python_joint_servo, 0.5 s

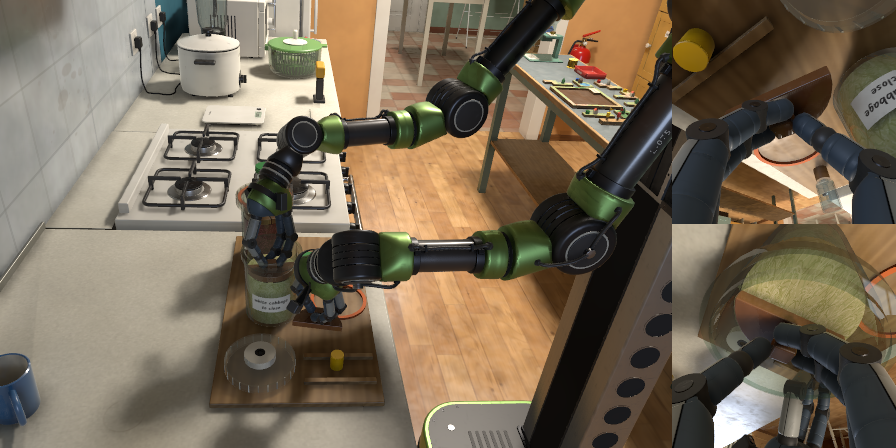R joints -18 33 58 34 -50 154, 683 74 152, -3 31 -95, -79 -59 -16, 8, tips 0 -18 146, 12 1 144, -12 12 147. L joints 5 13 78 46 -66 132, 594 153 90, -4 -31 -95, 79 -60 16, 6, tips 0 15 145, 12 -2 144, -12 -13 147. Torso joints 805. Base. Camera 648 948 774, -8 -85 -53, -100 6 6
right.servo_j([-0.322, 0.583, 1.008, 0.594, -0.872, 2.687])
right.gripper.move(0.008)
right.move_thumb(0.000, -0.018, 0.146)
right.move_index(0.012, 0.001, 0.144)
right.move_middle(-0.012, 0.012, 0.147)
left.servo_j([0.092, 0.233, 1.364, 0.804, -1.159, 2.311])
left.gripper.move(0.006)
left.move_thumb(0.000, 0.015, 0.145)
left.move_index(0.012, -0.002, 0.144)
left.move_middle(-0.012, -0.013, 0.147)
torso.move(0.805)
base.move(0.000, 0.000, 0.000)

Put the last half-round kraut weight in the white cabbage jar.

right.servo_j([-0.323, 0.580, 1.045, 0.580, -0.899, 2.710])
right.gripper.move(0.010)
right.move_thumb(0.000, -0.018, 0.144)
right.move_index(0.012, 0.004, 0.144)
right.move_middle(-0.012, 0.013, 0.146)
left.servo_j([0.092, 0.232, 1.368, 0.804, -1.160, 2.312])
left.gripper.move(0.000)
left.move_thumb(0.000, 0.008, 0.143)
left.move_index(0.012, 0.000, 0.144)
left.move_middle(-0.012, 0.001, 0.141)
